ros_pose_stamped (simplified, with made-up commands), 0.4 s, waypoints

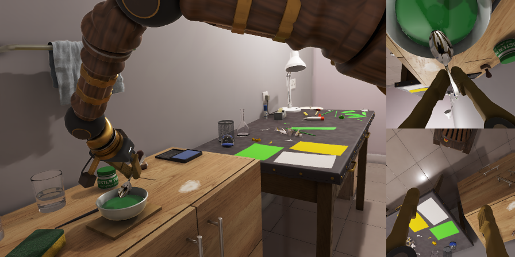R 429 33 330, 0 0 -100, 0 100 0, 100. L 430 622 101, 59 -29 -75, 45 89 1, 4. Camera -241 549 340, 97 -12 -21, -14 -99 -7
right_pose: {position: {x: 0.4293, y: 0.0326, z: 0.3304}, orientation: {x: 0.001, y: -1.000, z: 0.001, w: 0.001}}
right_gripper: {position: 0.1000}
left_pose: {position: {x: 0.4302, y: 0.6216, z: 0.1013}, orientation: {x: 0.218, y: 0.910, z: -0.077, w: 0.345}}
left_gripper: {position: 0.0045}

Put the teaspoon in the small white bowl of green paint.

right_pose: {position: {x: 0.4296, y: 0.0324, z: 0.3301}, orientation: {x: 0.001, y: -1.000, z: 0.001, w: 0.000}}
left_pose: {position: {x: 0.4209, y: 0.6357, z: 0.0614}, orientation: {x: 0.202, y: 0.908, z: -0.080, w: 0.358}}
left_gripper: {position: 0.0000}
